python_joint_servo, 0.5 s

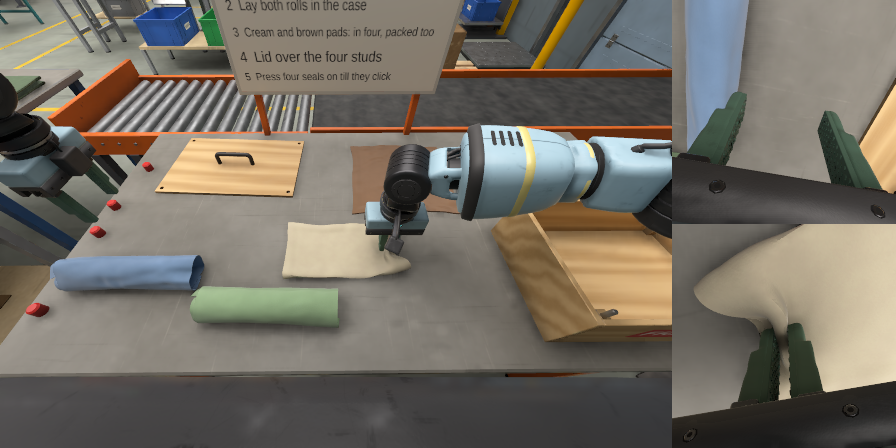R joints 119 29 -105 103 86 -75 75, 485 -113 18, 1 0 -100, 1 100 0, 9. L joints 124 70 -90 97 92 -94 -63, 499 444 145, 2 1 -100, 100 1 2, 59. Torso joints 384. Base. Head 0 53. Camera 196 0 478, 60 0 -80, 0 -100 0
right.servo_j([2.071, 0.510, -1.840, 1.795, 1.499, -1.308, 1.303])
right.gripper.move(0.009)
left.servo_j([2.164, 1.221, -1.577, 1.691, 1.597, -1.639, -1.094])
left.gripper.move(0.059)
torso.move(0.384)
base.move(0.000, 0.000, 0.000)
head.move(0.001, 0.925)

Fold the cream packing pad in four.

right.servo_j([2.103, 0.511, -1.808, 1.809, 1.534, -1.347, 1.307])
right.gripper.move(0.007)
